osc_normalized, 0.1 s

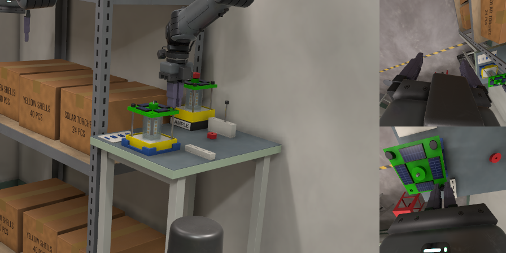R 182 -202 925, 0 -1 -100, 51 -86 1, 12. L 392 279 1072, 0 0 -100, 0 -100 0, 94. Base. Camera -1610 219 1339, 94 -25 -25, -24 -97 8

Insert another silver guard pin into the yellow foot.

[0.000, 0.000, -0.017, 0.000, 0.000, 0.000, 1.00, 0.000, 0.000, 0.000, 0.000, 0.000, 0.000, -1.00, 0.000, 0.000, 0.000]
